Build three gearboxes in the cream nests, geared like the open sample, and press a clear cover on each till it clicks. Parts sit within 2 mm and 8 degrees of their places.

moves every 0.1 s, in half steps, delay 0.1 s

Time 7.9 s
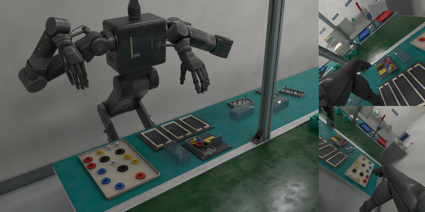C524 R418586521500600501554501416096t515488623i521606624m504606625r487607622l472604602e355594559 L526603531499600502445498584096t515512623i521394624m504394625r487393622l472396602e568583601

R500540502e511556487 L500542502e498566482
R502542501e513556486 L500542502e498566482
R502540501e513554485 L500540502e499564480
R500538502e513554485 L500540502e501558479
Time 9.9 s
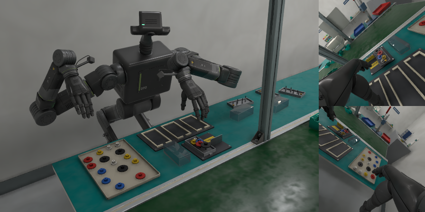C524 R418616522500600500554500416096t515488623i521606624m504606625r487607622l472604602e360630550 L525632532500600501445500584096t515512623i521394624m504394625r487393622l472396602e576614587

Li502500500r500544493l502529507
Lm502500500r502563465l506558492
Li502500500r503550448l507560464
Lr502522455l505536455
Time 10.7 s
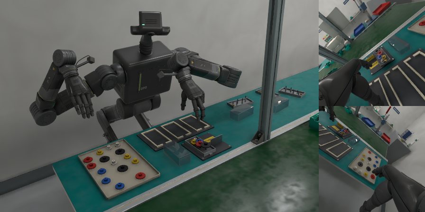C524 R418616522500600500554500416096t515488623i521606624m504606625r487607622l472604602e360630550 L525632532500600501445500584096t515512623i524395624m506394625r490460570l478461563e576614587

Ri497500500m500476497r500484501l500495502 Lr500500498l501500498
Ri496500500m501449480r500456492l502471507 Lr500500498
Ri495500500m502444456r502437465l506442492 Lr500500499l500499499
Rm502464456r503450448l507440464 Ll500499499
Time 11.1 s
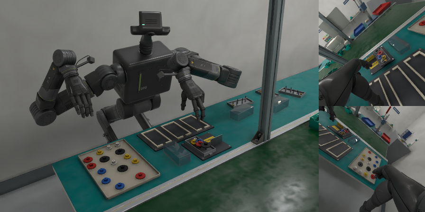C524 R418616522500600500554500416090t515488623i519606624m504581622r487589622l472596606e360630550 L525632532500600501445500584096t515512623i524395624m506394625r490460568l479462561e576614587

Rm501486471r503476456l505464455 Lr500500499
Rr501496478l501492466
Rm500499495l500501488
Rr500501496l501500495
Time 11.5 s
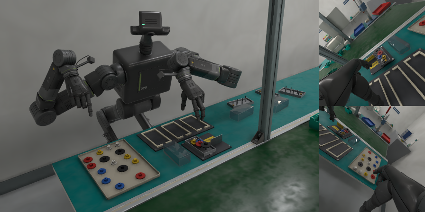C524 R418616522500600500554500416072t515488623i515605624m506544578r490539571l478538566e360630550 L525632532500600501445500584096t515512623i524395624m506394625r490460566l479461560e576614587

Rl501500496
Rr500500498l500501497
Rr500500499l500500499
hold
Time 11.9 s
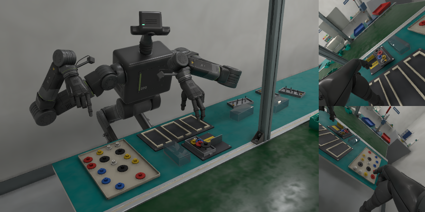C524 R418616522500600500554500416072t515488623i515605624m506544575r490540567l479539560e360630551 L525632532500600501445500584096t515512623i524395624m506394625r490460566l479461560e576614587

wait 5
R502498501500498500500
R504498499502494500500
R505498497502492500500e506502492
R507498496502490500500e508504490
R509498494504488499500e509504487
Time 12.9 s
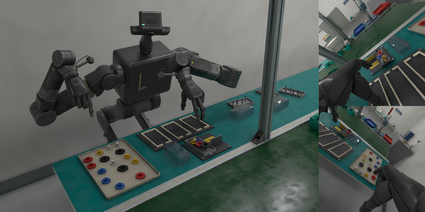C524 R418616521501600501558501419072t515488623i515605624m506544575r490540567l479539560e360630550 L525632532500600501445500584096t515512623i524395624m506394625r490460566l479461560e576614587

R510498491504484499500e509504485
R514498488504482499500e510504483
R516496488505480497500e514504480
R518494487505476497500e515502478
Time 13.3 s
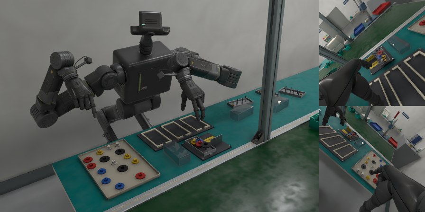C524 R421616518501600505567503426072t515488623i515605624m506544575r490540567l479539560e362631547 L526632532500600501445499584096t515512623i524395624m506394625r490460566l479461560e576614587

R519498485503474497500e517502477
R520496481503474497500e517500475
R522496480503472497500e519498475
R524496480503470497500e520494472
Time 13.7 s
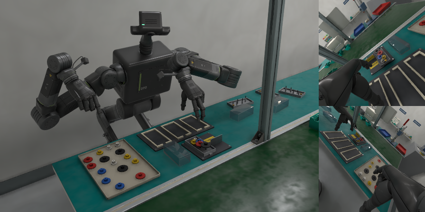C524 R425615515502600509580504440072t515488623i515605624m506544575r490540566l479539560e365631542 L525632532500600501445500584096t515512623i524395624m506394625r490460566l479461560e576614587

R525494477503470497500e520492472
R527494477503470497500e520490470
R527494475501470498500e521488470
R527496475501470498500e521488470
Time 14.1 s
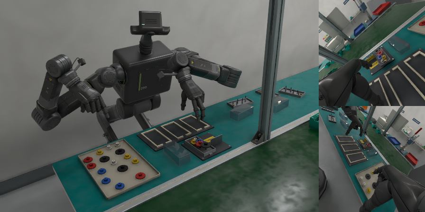C524 R430615510501599512591504459072t515488623i515605624m506544575r490540566l479539560e369629536 L525632532500600501445500584096t515512623i524395624m506394625r490460566l479461560e576614587

R526492473501470498500e522484472
R526494473500470498500e520482474
R528492472499470496500
R526496471499472496500
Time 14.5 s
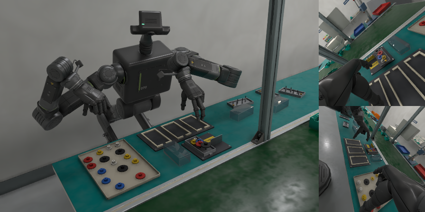C524 R436614503499599513598503481072t515488623i515605624m506544575r490540566l479539560e373625530 L525632532500600500445500584096t515512623i524395624m506394625r490460566l479461560e576614588

R523494470498476499500e515476478
R521494470498476499500e512470481
R518492471498478499500e509470485
R514494472496482499500e509472487
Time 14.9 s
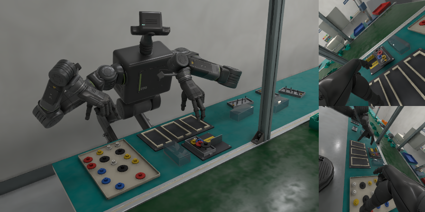C524 R441613497498599512600502499072t515488623i515605624m506544575r490540566l479539560e377620526 L526632532500600501445499584096t515512623i524395624m506394625r490460566l479461560e576614587

R509494471496484499500e509470487
R507494469496484499500e508470490
R505494470495486497500e506472492
R501494471495488497500e505472495
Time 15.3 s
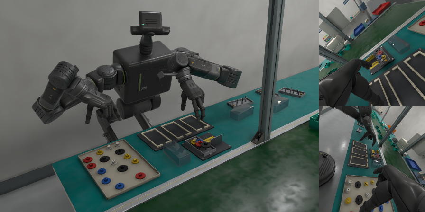C524 R443613490498600509599501511072t515488623i515605624m506544575r490540566l479539560e379613523 L525632532500600501445500584096t515512623i524395624m506394625r490460566l479461560e576614587

R498496474496490499500e505474495
R496494474496492499500e505474495
R494494475496494499500e503476497
R492494475494494499500e503478497
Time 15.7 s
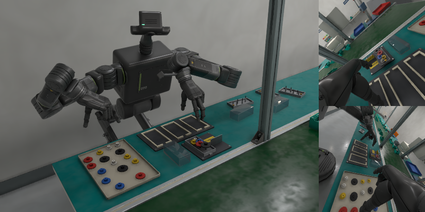C524 R442612483499600507598500518072t515488623i515605624m506544575r490540566l479539560e380607522 L526632532500600501445499584096t515512623i524395624m506394625r490460566l479461560e576614587

R491494480494496499500e503480497
R489494482496496499500e502484500
R490494484496498499500e500482500
R490494486496498499500e499486502
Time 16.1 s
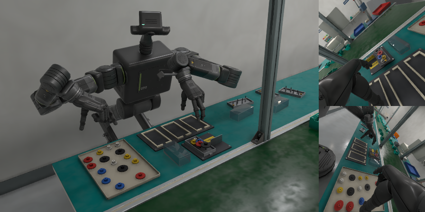C524 R440611478499600503598500522072t515488623i515605624m506544575r490540566l479539560e380603522 L525632532500600500445500584096t515512623i524395624m506394625r490460566l479461560e576614587

R491496488496498499500e502492500
R494494491e502490500
R495496495e502492500
R495496497498500500500e499496502
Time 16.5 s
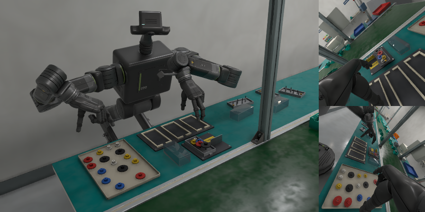C524 R438611475500600501597500523072t515488623i515605624m506544575r490540566l479539560e380600522 L525632532500600500445500584096t515512623i524395624m506394625r490460566l479461560e576614587

hold
hold
hold
hold
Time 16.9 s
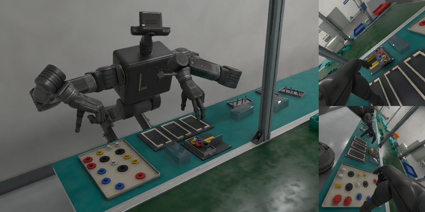C524 R438611475500600500597500523072t515488623i515605624m506544575r490540566l479539560e380600522 L526632532500600501445500584096t515512623i524395624m506394625r490460566l479461560e576614587

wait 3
R501496504
R501494506
hold
hold
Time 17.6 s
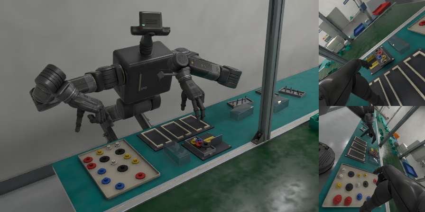C524 R438611475500600500597500523072t515488623i515605624m506544575r490540566l479539560e380600522 L525632532500600501445500584096t515512623i524395624m506394625r490460566l479461560e576614587

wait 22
R500510502t500503501i500491502 L518498516500492500500t500499500i500502500e516486515
R500524502500502498500t500509502i500487502 L541498533500484500500t500497501i500503501m500503500e534472531
R501538504498504499500t500511501i500484501 L566498552500474500500t500494502i500505502e554460551
R501548504498504500500t500511501i500488500 L581500562500466500500t500483504i500510503m500510501r500500497l500500497e563456565
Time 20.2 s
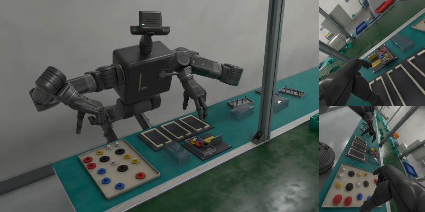C524 R438613475500600500597500522065t515491624i515598625m506544575r490540566l479539560e379600523 L529632535500600500441500581096t515511623i524396625m506394625r490460566l479461560e579611590

R500544502500504500500t500510500i500489500 L591498568500462500500t500498500i500502500m500503500r500500499l500501500e562452575
R500534502t500510500i500488500 L591500570500462500500t500492502i500503501m500503501l500500499e557458581
R500516502t500510500i500488500 L589500569500462500500t500506498i500496498m500499499r500500502l500500502e549458583
Rt500510500i500488500 L589500569500462500500t500495501i500502500m500505500r500499500l500499500e545450592
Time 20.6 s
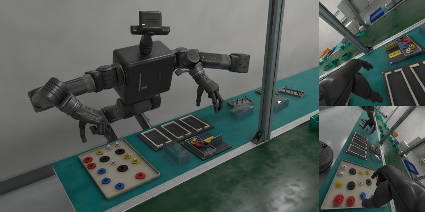C524 R438622475500600500598500520044t515504625i515582626m506544575r490540566l479539560e375603526 L547632548500600500422500563087t515503625i524402626m506400626r490460565l479461559e592602606

Rt500509500i500488500 L591500570500462500500t501477501i499511501m500514499r500499498l500499498e537444598
Rt500509500i500488500 L591498570502462500500t500500499i500498499m500502500r500500501l501500500e529446600
Rt500509500i500494500 L591500568502462500500i500493498m500498500r500501501l500500501e520452598
Rt500510500i500496500 L589500567500464500500t499512498i501489497m500496500e511458596
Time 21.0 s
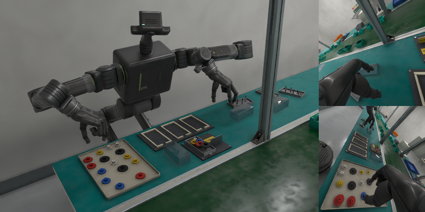C524 R438623475500600500598500520025t515516625i515568626m506544575r490540566l479539560e375603526 L566633563500600500408500539063t516489627i523412629m506410625r490459564l479460558e600591627

Rt500512500e503502497 L589500569500462500500l500500501e507468595
R500496502498500500500t500506498i501492498m500500499r500500499l500500499e501502498 L591498570500462500500t500499500i501498498m500503500e502476590
Rt502521493i504477491m500500497r500500497l500500498 L591500568502462500500t500498500i500501499m500502500e502496582
Rt500502499i500499499m500499500r499500500l500500499 L591500568502462500500t501484501i500501500m500508500r500499498l500500498e501516572
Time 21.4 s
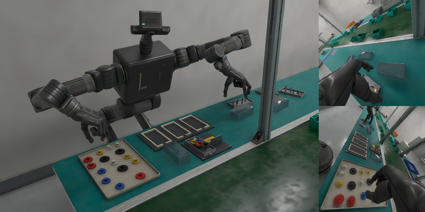C524 R438623475500600500598500520011t515528625i516563625m506544574r490540566l479539560e375603526 L584633577499600499401500512081t515501625i524404627m506406625r490460566l479461560e601584648

Rt501515496i501490496m500500499r500500499l500500499 L591500568500462498500t500501500i500496499m500502500r500499500l501500500
Rt502522491i502484492m500500497r500500498l500501498 L591500568500464498500t500499499i500501499m500502500
Rt503528488i504475487m500500497r500500497l501501497 L589500569501464498500i500505499m500501500r500500501l500500501
Rt499490503i498513504m500500502r500500502l500500501 L589500569502462500500t500489500i500503501m500508499r500500499l500500499
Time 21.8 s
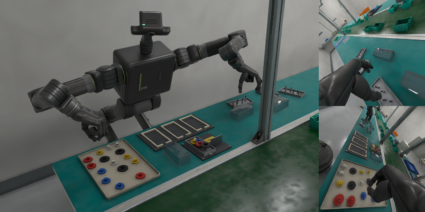C524 R438623475500600499598500520000t516540621i518550621m506544572r490540565l478539558e375603526 L603633591500600499401499485074t515496625i524404626m506410625r490459566l479461559e601590664

Rt499488503i497514504r500500502l500500502 L589500567500462500500t500500499i500499500m500502500r500501500l500501500
Ri497514504m500500502l500499502 L589502567500464498500t500499500i500501499l500501500
Rm500500501r500500501l500500501 L581506560501472498500i500506499r500500501l500500501e490518533
Rt500498501 L569510553501480498500t500490500i500499500m500504500r500499499l500499499e491512531
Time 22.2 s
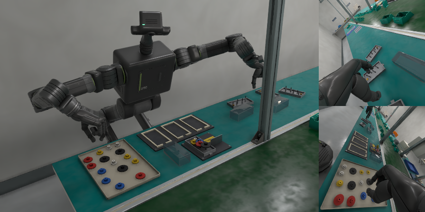C524 R438623475500600499598500520007t515531623i516562625m506544574r490540565l478539559e375603526 L622634606499600500409499459068t515493624i524407626m506413625r490460566l479461559e600596674

L548510538500490498500t500499500i500500499m501500500r500499500l500499500
L531510525t500497500i500501500m500502500
Rt500501500 L515506513t500505500i500505500m500498500r500500501
L503502503i500503500
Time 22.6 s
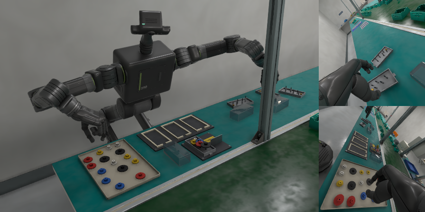C524 R438623475500600499598500520010t515529624i515564626m506544574r490540566l478539559e375603526 L633636614500600500413500451063t515490625i524409625m507414625r490459566l478461559e598599679

L498500500
Lm500499500
hold
hold
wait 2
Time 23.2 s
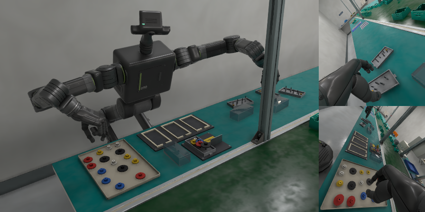C524 R438623475500600499598500520009t515530624i515564626m506544574r490540566l478539559e375603526 L633637615500600500413500451065t515493625i524412625m506413625r490459566l478461559e598599680

R498498500 L499496502
hold
L499496502
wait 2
L499512502
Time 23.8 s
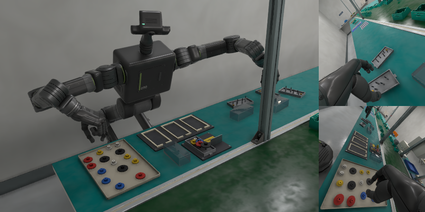C524 R438623475500600499598500520009t515530624i515564626m506544574r490540566l478539559e375603526 L633637615500600500413500451065t515493625i524412625m506413625r490459566l478461559e598599680

L497526503
L497542503
L499548502
L499540502
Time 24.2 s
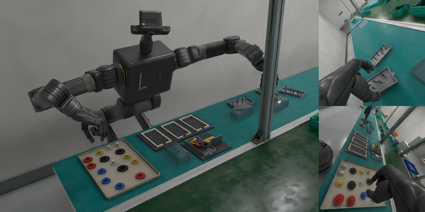C524 R438623475500600499598500520009t515530624i515564626m506544574r490540566l478539559e375603526 L633643615500600500413500451065t515493625i524412625m506413625r490459566l478461559e598600681

L498524500
L500508500
L500502500
hold
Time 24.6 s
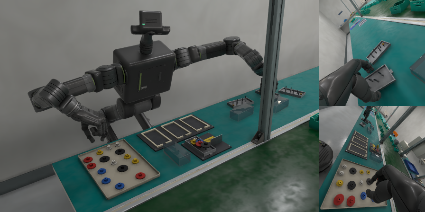C524 R438623475500600499598500520009t515530624i515564626m506544574r490540566l478539559e375603526 L633648615500600500413500451065t515493625i524412625m506413625r490459566l478461559e597601681

Lt500498500i500503500m500503500
Lt500492500i500508500m500508500
Lt500489500i500512500m500512500
Lt500494500i500507500m500507500
Lt500496500i500501500m500501500r500500499
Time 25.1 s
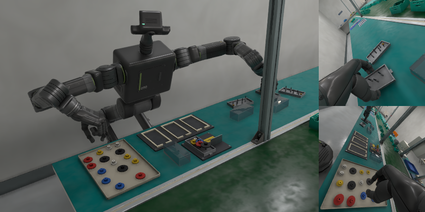C524 R438623475500600499598500520009t515530624i515564626m506544574r490540566l478539559e375603526 L633648615500600500413500451055t515489625i524419625m506419626r490459566l478461559e598601681

Lt501486498i499503499m500503498r500500497l501500498
Lt501477496i499507499m500507497
Lt501479497r500500497l501500497
L499496502t501479497i499513499m500513498r500500497
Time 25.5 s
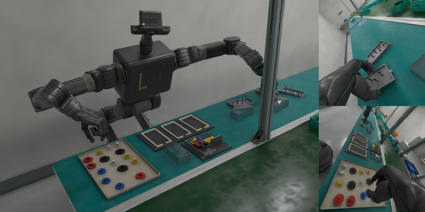C524 R438623475500600499598500520009t515530624i515564626m506544574r490540566l478539559e375603526 L633648615500600500413500451053t515487624i523418625m506418625r490459564l479460558e598601681

L499484502l500500498
L498470500r500500497l500500498
L488450495500500502500t501480496i500512499m499511498r500500497l500500498
L476432487t502477495m499511498l500499498
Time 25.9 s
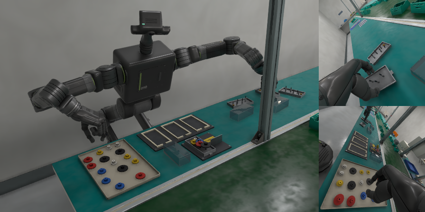C524 R438623475500600499598500520009t515530624i515564626m506544574r490540566l478539559e375603526 L633645615500600500413500451045t515483624i523423625m507423625r490460561l479460555e598601681

L452440471500498500500r500499497l500499498e510472467
Re498496500 L427466454e511456452
L412484443t503476495i499510498l500499498e509446438
L408494442500498500500r499499498e506440433
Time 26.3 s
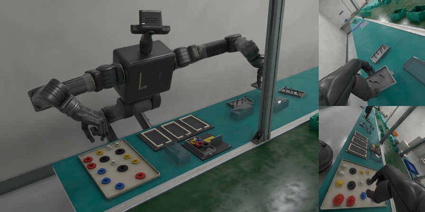C524 R438623475500600499598500520009t515530624i515564626m506544574r490540566l478539559e375602526 L623635608500600500413500450045t514483624i524424626m506424625r491459558l479459553e599595674

L405496441e504444423
L405498441i499508499m500508498r499499499l500499499e499446414
Re503506497 L405502439500498502500t498517503i501493501m501493502r500501507l501502505e491440403
L410500442i501492502e485444407
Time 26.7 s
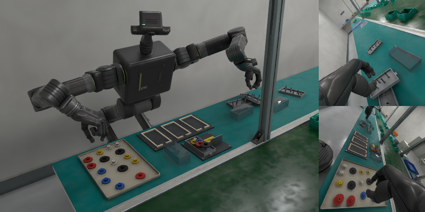C524 R438623475500600499598500520009t515530624i515564626m506544574r490540566l478539559e375602526 L604634596501600500414501450012t517461620i523434624m506434623r490458556l478458551e600583659

L441498463t498518504e487464439
L476498487l500500502
Lr500500502l500500502
Lr500500502
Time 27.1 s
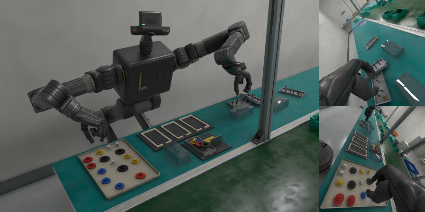C524 R438623475500600500598500520009t515530624i515564626m506544574r490540566l478539559e375603526 L592634587501600501414501449039t515480624i524426626m507426625r490459563l479461557e598575646

Lr500500502l500500502
Lr500500502
Ll500500501
hold
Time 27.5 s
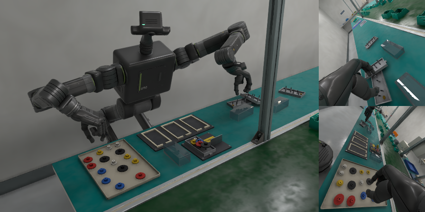C524 R438623475500600499598500520009t515530624i515564626m506544574r490540566l478539559e375603526 L592634587500600500414500449040t515481625i524426626m507426625r490459566l478461559e598575646

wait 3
L508498506499500502500t500501500i500498500m500499500
L515500511497500505500t500502500i500497500m500498500
L526500514496500509500t500504500i500496500m500496500
L533500519495500512500t500502500i500498500m500498500
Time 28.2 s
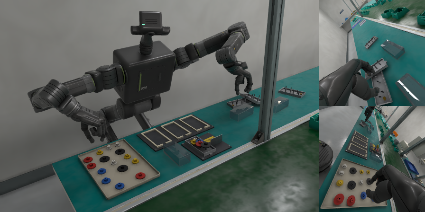C524 R438623475500600499598500520009t515530624i515564626m506544574r490540566l478539559e375603526 L593634588498600499414498449042t515481625i524425626m507425625r490459566l478461559e599576648

L538500520495498512500t500505500i500496500m500495500
L538500520495498512500t500502500i500498500m500498500
L537500518495500514500t501506500i500494500m500494500
L538500520495500514500t501502500i500498500m500499500
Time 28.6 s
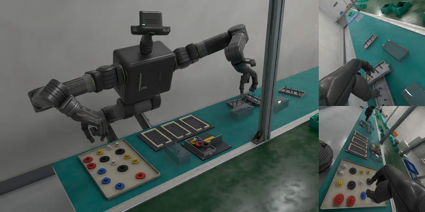C524 R438623475500600499598500520009t515530624i515564626m506544574r490540566l478539559e375603526 L600635591490599496415489448050t514486625i524421626m507420625r490459566l478461559e600581657

L536500520495500512500t500506500i500494500m500494500
L535502518495500512500t500502500i500498500m500498500
L535504518495500512500t500507500i500494500m500493500
L531508517497500511500t500502500i500498500m500498500
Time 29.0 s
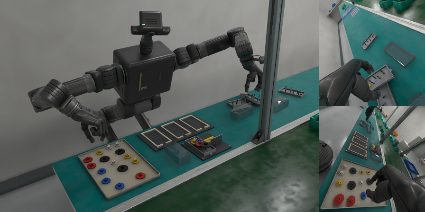C524 R438623475500600499598500520009t515530624i515564626m506544574r490540566l478539559e375603526 L607635595480598492416479449060t515490625i524416626m507416625r490459566l478461559e600586665

L515520511498500507500t500505500i500496500m500496500e499508513
L501534504e500506502
L492540500498500500500e501506498
L489538499
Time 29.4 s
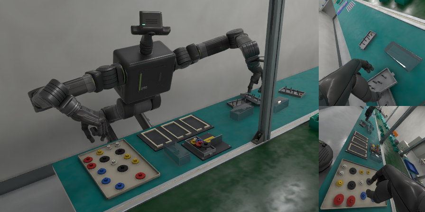C524 R438623475500600499598500520009t515530624i515564626m506544574r490540566l478539559e375603526 L611640597475596490418473450068t515495625i524412626m507412625r490459566l478461559e600588668

L491526498
L494518499
hold
hold
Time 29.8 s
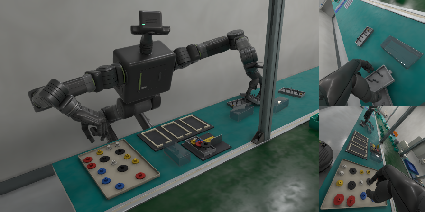C524 R438623475500600499598500520009t515530624i515564626m506544574r490540566l478539559e375603526 L609646596475596490418473450069t515496625i524411626m507411625r490459566l478461559e600590668

hold
Lt500496500i500504500m500506500
Lt500490500i500510500m500511500
Lt500489500i500511500m500512500
Lt500490500i500511500m500505500
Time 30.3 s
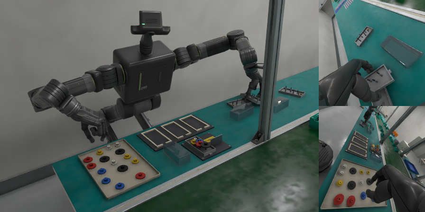C524 R438623475500600499598500520009t515530624i515564626m506544574r490540566l478539559e375603526 L609646596475596490418473450062t515492625i524415626m507416625r490459566l478461559e600590668

Lt500501500i500500499m499500500
Lt501492499i499502499m499504499r500500499l501500499
Lt501483498i499506499m499508498r500500497l501500497
Lt502477497i499510499m500510498
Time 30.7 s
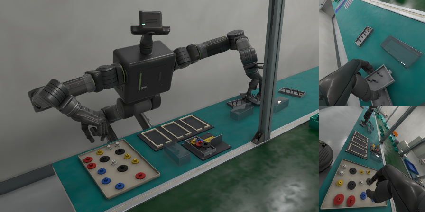C524 R438623475500600499598500520009t515530624i515564626m506544574r490540566l478539559e375603526 L609646596475596490418473450055t515490625i524419625m506420625r490459566l479461559e600590668

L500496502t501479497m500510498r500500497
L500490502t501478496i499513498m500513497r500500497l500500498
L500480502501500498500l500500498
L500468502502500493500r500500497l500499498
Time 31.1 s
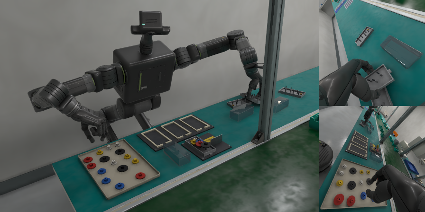C524 R438623475500600499598500520009t515530624i515564626m506544574r490540566l478539559e375603526 L609646596475596490418473450053t515488624i524420625m506420625r490460562l479461556e600590668

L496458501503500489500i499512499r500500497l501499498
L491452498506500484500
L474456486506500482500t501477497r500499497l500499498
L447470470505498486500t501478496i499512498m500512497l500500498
